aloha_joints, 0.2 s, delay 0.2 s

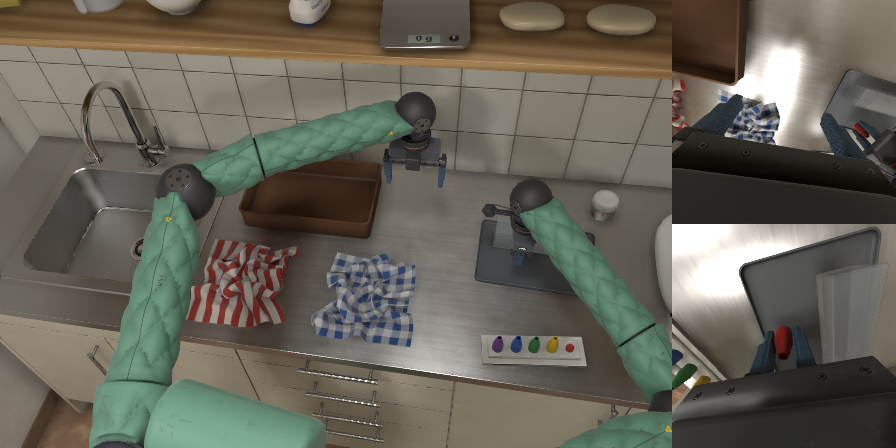R joints 65 56 -59 100 77 -101 -48, 793 -393 71, 0 0 -100, 100 -4 0, 24. L joints 102 9 -95 72 -78 90 -117, 875 -136 218, 0 0 -100, 0 -100 0, 110. Torso joints 675. Base. Camera -120 -258 1351, 58 20 -79, 20 -98 -10
[1.777, 0.165, -1.655, 1.264, -1.369, 1.579, -2.048, 1.00, 1.138, 0.976, -1.033, 1.751, 1.351, -1.768, -0.845, 0.21, 0.675, 0.000, 0.000, 0.000]

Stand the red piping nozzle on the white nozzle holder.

[1.776, 0.164, -1.655, 1.263, -1.369, 1.579, -2.048, 1.00, 1.102, 1.131, -0.988, 1.904, 1.420, -1.772, -0.898, 0.18, 0.675, 0.000, 0.000, 0.000]
